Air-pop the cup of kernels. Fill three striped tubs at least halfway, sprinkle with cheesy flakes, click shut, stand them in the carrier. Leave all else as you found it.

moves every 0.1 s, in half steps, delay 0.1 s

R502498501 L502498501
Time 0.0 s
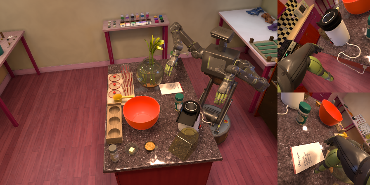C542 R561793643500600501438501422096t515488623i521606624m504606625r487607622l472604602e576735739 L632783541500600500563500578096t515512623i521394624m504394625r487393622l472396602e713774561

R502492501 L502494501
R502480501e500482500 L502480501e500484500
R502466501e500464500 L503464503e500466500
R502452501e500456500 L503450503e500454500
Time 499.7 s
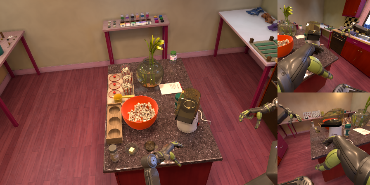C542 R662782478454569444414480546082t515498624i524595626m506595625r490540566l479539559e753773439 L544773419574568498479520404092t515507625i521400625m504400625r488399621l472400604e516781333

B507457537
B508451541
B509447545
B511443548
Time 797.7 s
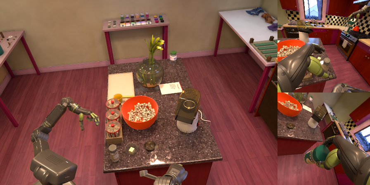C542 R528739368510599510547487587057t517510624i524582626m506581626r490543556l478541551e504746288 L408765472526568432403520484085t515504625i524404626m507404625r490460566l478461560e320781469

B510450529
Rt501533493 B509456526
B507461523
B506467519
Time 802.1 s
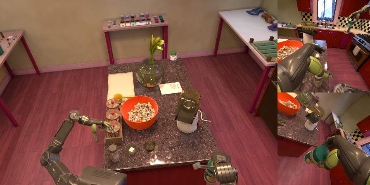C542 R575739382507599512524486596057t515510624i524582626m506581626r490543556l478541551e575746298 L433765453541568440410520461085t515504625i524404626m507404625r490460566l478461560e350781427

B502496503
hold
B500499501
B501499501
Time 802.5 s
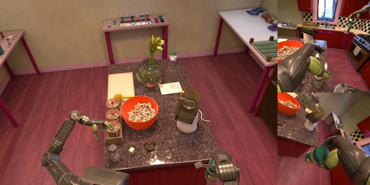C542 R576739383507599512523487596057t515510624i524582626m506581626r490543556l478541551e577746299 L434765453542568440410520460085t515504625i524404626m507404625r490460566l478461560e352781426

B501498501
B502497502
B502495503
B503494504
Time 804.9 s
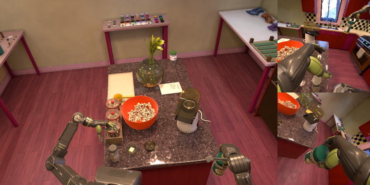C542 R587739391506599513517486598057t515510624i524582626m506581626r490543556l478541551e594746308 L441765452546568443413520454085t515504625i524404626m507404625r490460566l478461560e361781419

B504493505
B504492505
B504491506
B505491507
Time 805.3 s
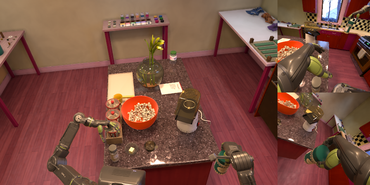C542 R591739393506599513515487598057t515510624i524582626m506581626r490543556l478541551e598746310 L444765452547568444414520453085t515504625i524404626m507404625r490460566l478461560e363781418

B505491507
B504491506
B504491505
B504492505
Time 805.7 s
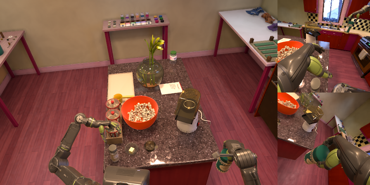C542 R594739396505599513514487598057t515510624i524582626m506581626r490543556l478541551e603746313 L446765451548568445415520451085t515504625i524404626m507404625r490460566l478461560e366781416

B504493505
B503494504
B502495503
B502497503
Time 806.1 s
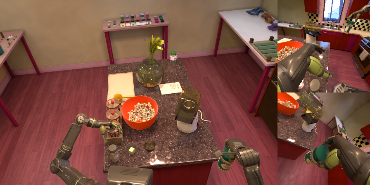C542 R597739397505599513512487598057t515510624i524582626m506581626r490543556l478541551e607746315 L448765451548568445416520450085t515504625i524404626m507404625r490460566l478461560e369781415

B501498502
hold
B501499500
B501498501
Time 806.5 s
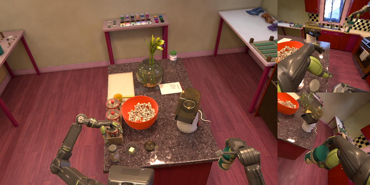C542 R597739398505599513512487598057t515510624i524582626m506581626r490543556l478541551e608746315 L448765451549568445416520450085t515504625i524404626m507404625r490460566l478461560e369781414

B502496503
B503495504
B503494504
B503493504
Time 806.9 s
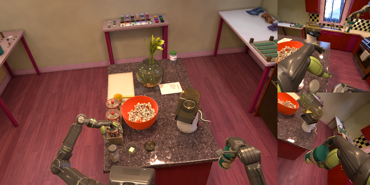C542 R598739399505599513511487598057t515510624i524582626m506581626r490543556l478541551e610746317 L449765451549568446416520449085t515504625i524404626m507404625r490460566l478461560e370781414

B504492505
Rm501483495 B505492506
B505491507
B505491507
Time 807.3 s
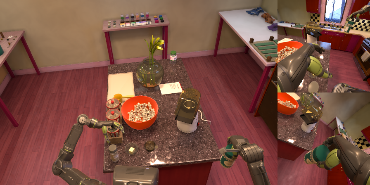C542 R601739401505599513509486599057t515510624i524582626m506581626r490543556l478541551e614746319 L451765451550568447417520448085t515504625i524404626m507404625r490460566l478461560e373781413

B504491506
B504491506
Rt502533493 B504492506
B504493505
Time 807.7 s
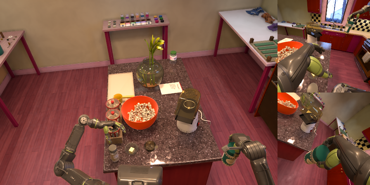C542 R604739404505599513507487599057t515510624i524582626m507582625r490543556l478541551e618746322 L453765451551568448418520446085t515504625i524404626m507404625r490460566l478461560e376781411

B503493504
B503494504
B502496503
B502497502
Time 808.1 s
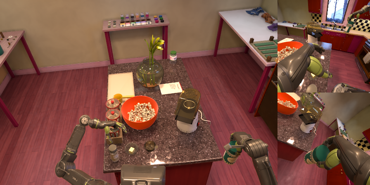C542 R607739406504599513506487599057t515510624i524582626m507582625r490543556l478541551e622746324 L455765451552568448419520445085t515504625i524404626m507404625r490460566l478461560e378781410

hold
hold
B500499501
B501497502
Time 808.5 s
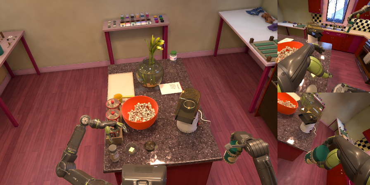C542 R607739407504599513506487599057t515510624i524582626m507582625r490543556l478541551e623746325 L455765451552568448419520445085t515504625i524404626m507404625r490460566l478461560e379781409

B502496503
B503495504
Rt503533494 B504493504
B504492505
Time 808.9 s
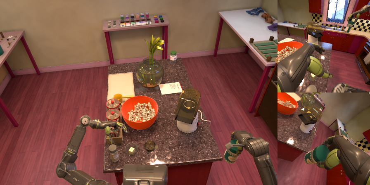C542 R608739408504599513505486599057t515510624i524582626m507582625r490543556l478541551e625746326 L456765450552568449420520444085t515504625i524404626m507404625r490460566l478461560e380781409

B504492506
B504491506
B505491506
B505491506
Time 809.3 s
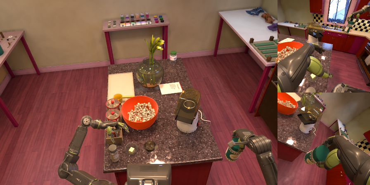C542 R611739411504599513503487599057t515510624i524582626m507581625r490543556l478541551e629746329 L458765450553568450421520443085t515504625i524404626m507404625r490460566l478461560e383781407

Rt503534493i498484498m499483495 B505491506
B504491506
B504492506
B503493505
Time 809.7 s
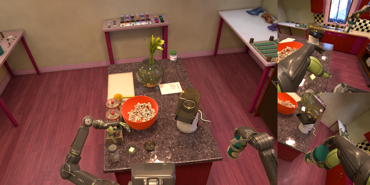C542 R614739414504599513501487599057t516510624i524582626m506581625r490543556l478541551e633746333 L460765451554568451422520441085t515504625i524404626m507404625r490460566l478461560e386781406

Rt502536492i498483498m500482495 B503494504
B503496503
B502497502
hold
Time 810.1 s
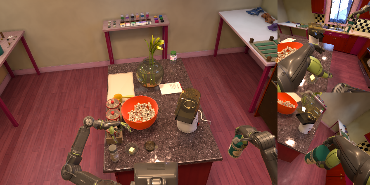C542 R616739415504599514500486599057t516510624i524582626m506581625r490543556l478541551e636746335 L462765451555568452422520440085t515504625i524404626m507404625r490460566l478461560e388781405

B500499501
Rt501535493m500483495 B501499501
B501498502
B502496502
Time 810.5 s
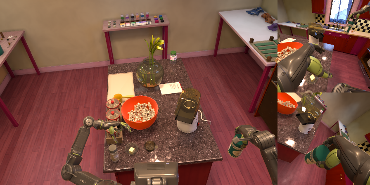C542 R616739416504599514500486599057t516510624i524582626m506581625r490543556l478541551e637746335 L462765450555568452422520440085t515504625i524404626m507404625r490460566l478461560e388781405

B503495503
B503494504
B503493505
B504492506
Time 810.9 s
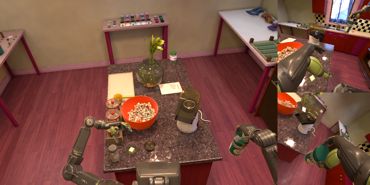C542 R618739418504599513499487599057t515510624i524582626m506581625r490543556l478541551e639746337 L463765451555568452423520439085t515504625i524404626m507404625r490460566l478461560e390781404

B505491506
B505491506
B504491506
B504491506
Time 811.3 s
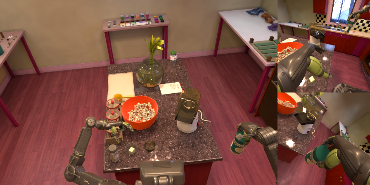C542 R621739421503599514497487599057t515510624i524582626m506581625r490543556l478541551e643746340 L465765451556568453424520438085t515504625i524404626m507404625r490460566l478461560e393781403

B505491506
B505492506
B504493505
B503494504
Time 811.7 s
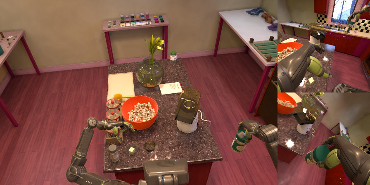C542 R624739424503599514495486599057t515510624i524582626m506581625r490543556l478541551e648746344 L468765451557568454425520437085t515504625i524404626m507404625r490460566l478461560e396781402

B502495504
B502496503
Rt501534493 B501497502
hold
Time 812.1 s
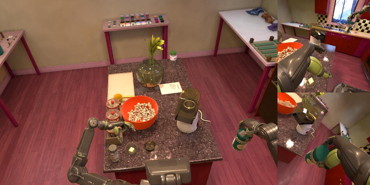C542 R625739425503599514494486599057t515510624i524582626m506581625r490543556l478541551e650746346 L469765451558568455426520436085t515504625i524404626m507404625r490460566l478461560e398781401

B501499501
B501498501
B502497502
B502496503
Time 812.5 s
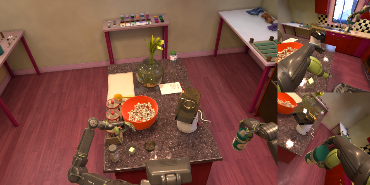C542 R625739426503599514494487599057t515510624i524582626m506581625r490543556l478541551e651746347 L469765451558568455426520436085t515504625i524404626m507404625r490460566l478461560e398781401

B503495504
B503493504
B504492505
B504491506
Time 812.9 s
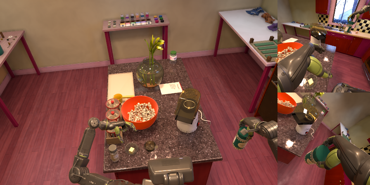C542 R627739428503599514493487599057t515510624i524582626m506581625r490543556l478541551e653746349 L470765451558568456427520435085t515504625i524404626m507404625r490460566l478461560e400781401

B505491506
B505491506
B505491506
B504491506
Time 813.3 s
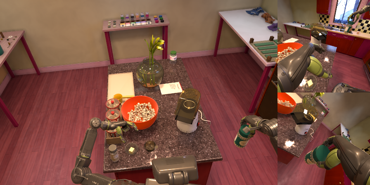C542 R630739431502599514491487599057t515510624i524582626m506581625r490543556l478541551e657746352 L473765452559568457428520433085t515504625i524404626m507404625r490460566l478461560e403781400

B504492506
B504493506
B504493505
B503494504
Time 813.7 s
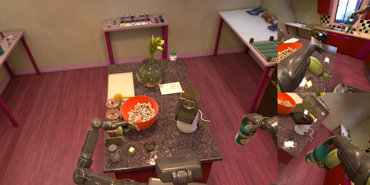C542 R632739434502599514489486598057t515510624i524582626m506581625r490543556l478541551e661746356 L475765452560568458429520432085t515504625i524404626m507404625r490460566l478461560e406781398

B502495503
B502496502
B501497502
hold
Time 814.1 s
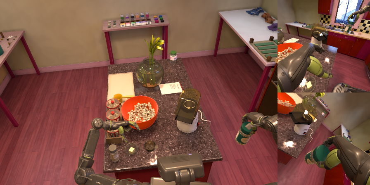C542 R633739436502599514488487598057t515510624i524582626m506581625r490543556l478541551e663746358 L476765452560568458430520431085t515504625i524404626m507404625r490460566l478461560e408781398

B501498502
B504494504
B506490507
B506489508
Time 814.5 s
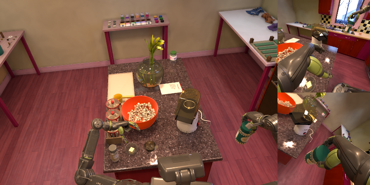C542 R633738437502599514487486598057t515510624i524582626m506581625r490543556l478541551e665746360 L476765452561568459431520431085t515504625i524404626m507404625r490460566l478461560e409781398

B505489507
B504492505
B502496503
B500496503
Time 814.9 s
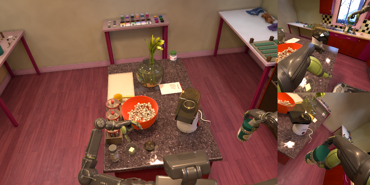C542 R638739441501599514486487598057t515510624i524582626m506581625r490543556l478541551e669746364 L480765453561568460432520429085t515504625i524404626m507404625r490460566l478461560e413781397

B499491506
B499483512
B499475517
B498467522
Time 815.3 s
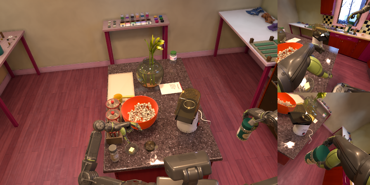C542 R638738442502599514483487598057t515510624i524582626m506581625r490543556l478541551e673746366 L480766450563568462434520428085t515504625i524404626m507404625r490460566l478461560e416781393

B498460526
B498454530
B498450534
B498445537
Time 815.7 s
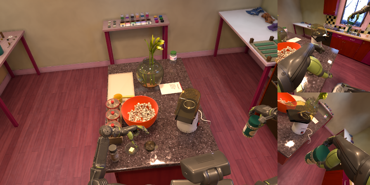C542 R650739448500599514475486596057t515510624i524582626m506581625r490543556l478541551e688746374 L491765442565568467440520423085t515504625i524404626m507404625r490460566l478461560e429781382

B498442540
B498439541
B497437542
B497436543
